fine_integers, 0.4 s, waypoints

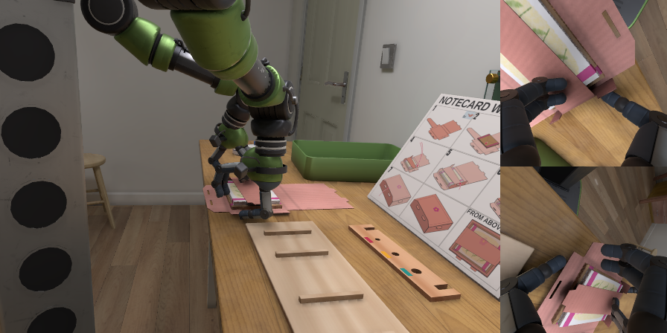R 235 -55 22, -26 51 -82, -25 78 57, 46, tips 0 -33 130, 12 31 130, -12 30 130. L 357 92 16, 5 -15 -99, -29 94 -16, 45, tips 0 32 129, 12 -30 130, -12 -30 130. Base. Camera -198 -629 307, 62 74 -26, 78 -63 5
23509,-5458,2241,4754,-27933,-8579,4591,0,-3257,12994,1152,3051,13042,-1152,3036,13046,35688,9208,1639,-4671,30729,-2433,4461,0,3173,12942,1151,-2962,13027,-1152,-3034,13030,0,0,0

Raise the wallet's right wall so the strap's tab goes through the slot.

23475,-5563,1935,4829,-27744,-8790,4564,0,-3212,12985,1151,3034,13007,-1152,3086,13089,35504,9276,753,-4749,30824,-2113,4689,0,2967,12871,1151,-3674,13427,-1152,-3164,13403,20,1,1
